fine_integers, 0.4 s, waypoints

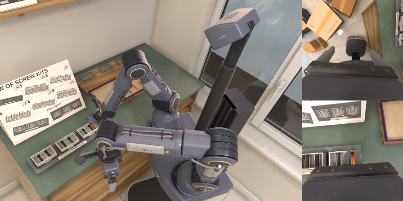R 405 -335 72, 24 -51 -82, -91 -42 0, 10. L 429 119 318, 0 0 -100, 0 -100 0, 110. Base. Camera 535 535 1135, -33 -62 -71, -93 34 13
40464,-33460,7235,23020,-14654,7186,1021,42941,11851,31841,-31414,-3,24,11000,0,0,0

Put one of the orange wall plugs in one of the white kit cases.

40335,-33106,5847,22922,-14564,7208,1721,42930,11846,31842,-31415,-2,11,11000,-3,-8,5
